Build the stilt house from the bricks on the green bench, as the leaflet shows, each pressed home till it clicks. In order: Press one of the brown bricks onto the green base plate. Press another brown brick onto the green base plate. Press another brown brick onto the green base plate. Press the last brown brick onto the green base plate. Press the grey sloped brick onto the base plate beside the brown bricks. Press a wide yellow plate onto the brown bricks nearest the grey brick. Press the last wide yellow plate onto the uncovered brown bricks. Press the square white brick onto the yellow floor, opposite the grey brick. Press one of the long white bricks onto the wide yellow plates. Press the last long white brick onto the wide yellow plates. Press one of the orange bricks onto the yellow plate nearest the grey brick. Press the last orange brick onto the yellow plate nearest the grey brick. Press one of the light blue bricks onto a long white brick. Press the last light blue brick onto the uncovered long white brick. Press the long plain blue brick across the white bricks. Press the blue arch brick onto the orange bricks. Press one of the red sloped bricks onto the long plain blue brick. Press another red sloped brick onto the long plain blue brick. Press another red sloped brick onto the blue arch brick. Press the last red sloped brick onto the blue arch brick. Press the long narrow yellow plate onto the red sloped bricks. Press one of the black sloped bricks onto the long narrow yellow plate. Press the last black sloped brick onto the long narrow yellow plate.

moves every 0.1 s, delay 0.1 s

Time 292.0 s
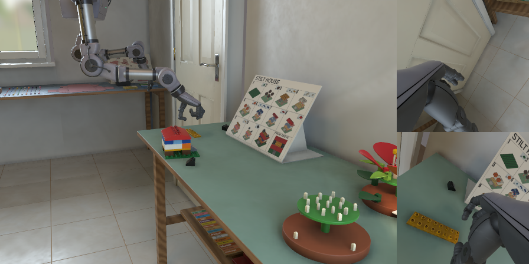C515 R493590627500600500598500521027t516517608i524576610m505544574r489540566l473537560e390529626 L413570781451585520413452488096t515512623i526395624m505394625r484394622l461399604e337521756

hold
R500506506
R501514511
R502522518
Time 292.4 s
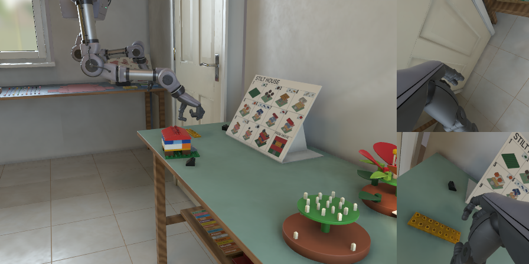C515 R493593629500600500598500521027t516517608i524576610m505544574r489540566l473537560e390529628 L413570781451585520413452488096t515512623i526395624m505394625r484394622l461399604e337521756

R502527521
R501528519
R501525512
R500522506
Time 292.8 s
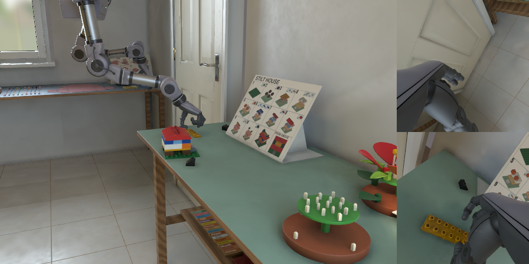C515 R494604637500600500598500521027t516517608i524576610m505544574r489540566l473537560e395529635 L413570781451585520413452488096t515512623i526395624m505394625r484394622l461399604e337521756

R500517501
R500511500
hold
hold
